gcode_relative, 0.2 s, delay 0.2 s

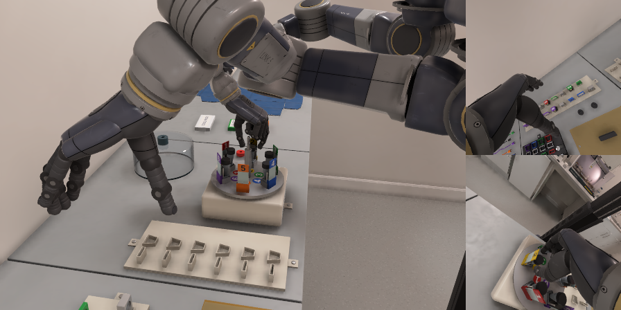R 429 -292 148, 0 0 -100, -100 0 0, 20, tips 15 21 125, 15 68 126, 7 45 64, -10 42 57, -22 41 51. L 497 343 359, 0 0 -100, -100 0 0, 96, tips 15 12 123, 21 -106 124, 4 -106 125, -13 -107 122, -28 -104 102. Base. Camera 302 710 612, 16 -88 -44, -98 -18 1

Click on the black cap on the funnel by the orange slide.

T1 G91 G1 X0.4 Y20.9 Z12.8 A0.0 B0.0 C0.0 S22.9
T1 M100 (middle) -0.1 -0.9 3.1
T1 M100 (ring) 0.1 0.8 4.1
T1 M100 (little) 0.1 -0.5 1.7
T2 G91 G1 X-0.1 Y-0.4 Z0.2
